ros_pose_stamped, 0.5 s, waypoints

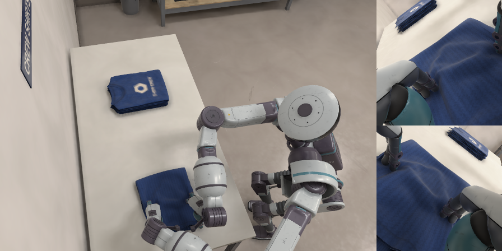R 570 290 29, -1 2 -100, 49 -87 -3, 116, tips 21 -9 153, 30 127 154, 6 128 154. L 756 349 29, -1 2 -100, -33 94 3, 117, tips 21 9 153, 30 -129 153, 5 -128 154. Base. Camera 644 806 1509, 0 -57 -82, -99 -9 6
right_pose: {position: {x: 0.5697, y: 0.2905, z: 0.0293}, orientation: {x: -0.967, y: -0.255, z: 0.003, w: 0.012}}
right_gripper: {position: 0.1162}
right_thumb: {thumb_x: 0.0212, thumb_y: -0.0089, thumb_z: 0.1529}
right_index: {index_x: 0.0301, index_y: 0.1273, index_z: 0.1540}
right_middle: {middle_x: 0.0058, middle_y: 0.1280, middle_z: 0.1542}
left_pose: {position: {x: 0.7564, y: 0.3495, z: 0.0287}, orientation: {x: 0.168, y: -0.986, z: -0.013, w: 0.001}}
left_gripper: {position: 0.1171}
left_thumb: {thumb_x: 0.0212, thumb_y: 0.0088, thumb_z: 0.1533}
left_index: {index_x: 0.0299, index_y: -0.1288, index_z: 0.1534}
left_middle: {middle_x: 0.0055, middle_y: -0.1285, middle_z: 0.1539}
base: {forward: 0.0000, left: 0.0000, turn_left: 0.000}

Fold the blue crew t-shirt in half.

right_pose: {position: {x: 0.5677, y: 0.2949, z: 0.0267}, orientation: {x: -0.967, y: -0.256, z: 0.004, w: 0.018}}
right_gripper: {position: 0.1189}
right_thumb: {thumb_x: 0.0212, thumb_y: -0.0129, thumb_z: 0.1520}
right_index: {index_x: 0.0301, index_y: 0.1302, index_z: 0.1535}
right_middle: {middle_x: 0.0058, middle_y: 0.1330, middle_z: 0.1542}
left_pose: {position: {x: 0.7558, y: 0.3543, z: 0.0256}, orientation: {x: 0.168, y: -0.986, z: -0.018, w: 0.004}}
left_gripper: {position: 0.1190}
left_thumb: {thumb_x: 0.0212, thumb_y: 0.0128, thumb_z: 0.1523}
left_index: {index_x: 0.0299, index_y: -0.1299, index_z: 0.1526}
left_middle: {middle_x: 0.0055, middle_y: -0.1325, middle_z: 0.1549}
base: {forward: 0.0000, left: -0.0001, turn_left: 0.000}
